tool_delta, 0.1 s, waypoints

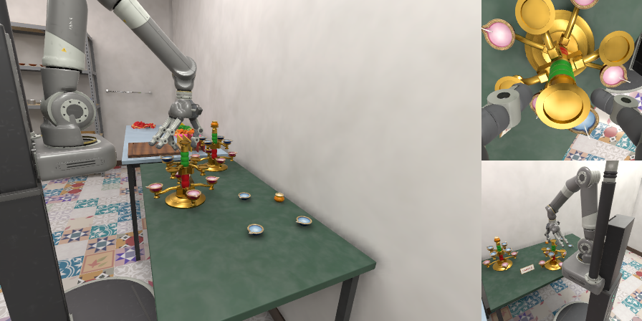R -217 209 917, -1 100 -2, -71 -2 -71, 60, tips 0 -42 176, 30 123 159, 0 41 178, -30 122 159. Base. Camera 455, 1 28 96, 100 -5 0

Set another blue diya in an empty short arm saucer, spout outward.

R548498485503498489508t500496500i500502499m500503500r500503497 B500500500
